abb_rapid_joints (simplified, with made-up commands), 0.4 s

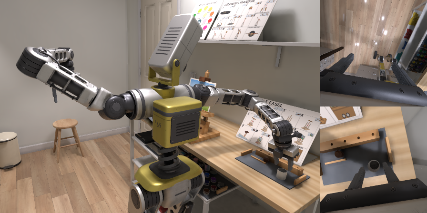R joints 120 102 73 106 -63 -89 61, -282 -466 77, -1 -34 -94, -100 0 1, 52. L joints -20 126 34 105 125 -89 32, 382 314 329, 0 0 -100, 0 -100 0, 110. Torso joints 467. Base. Camera -714 502 612, 80 -52 -29, -54 -84 3
T_ROB_R: MoveAbsJ [119.8,101.6,73.0,106.4,-62.9,-89.3,60.5], v10, fine, tool0;
T_ROB_R: g_MoveTo 51.7;
T_ROB_L: MoveAbsJ [-20.2,126.4,34.5,105.3,125.0,-89.5,32.5], v10, fine, tool0;
T_ROB_L: g_MoveTo 110.0;
Set_torso [466.5];
Set_base [0.0,0.0,0.0];

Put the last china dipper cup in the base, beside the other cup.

T_ROB_R: MoveAbsJ [120.2,101.8,73.3,105.8,-63.0,-88.7,60.8], v20, fine, tool0;
